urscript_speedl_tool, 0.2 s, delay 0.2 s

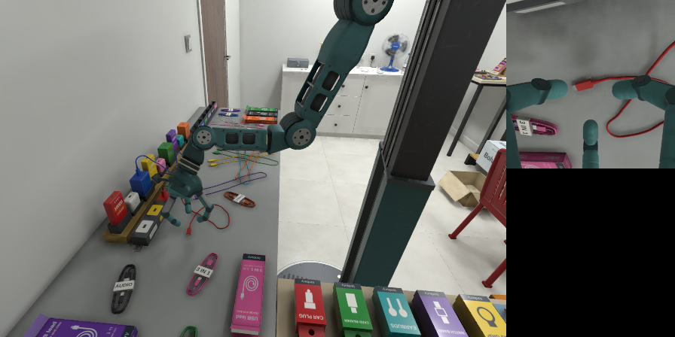R -181 537 582, 0 99 -12, 71 8 70, 54, tips 0 -37 143, 30 17 141, -30 17 141. Base. Camera 580, 1 53 85, 100 -1 0

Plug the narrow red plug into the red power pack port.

speedl(in_tool([0.002, -0.007, -0.029, 0.46, -0.20, -1.35]), a=5)
rq_move(205)
set_thumb([0.000, 0.012, -0.001])
set_index([-0.028, -0.016, 0.001])
set_middle([0.027, -0.016, 0.000])
set_base([0.000, 0.000, 0.00])
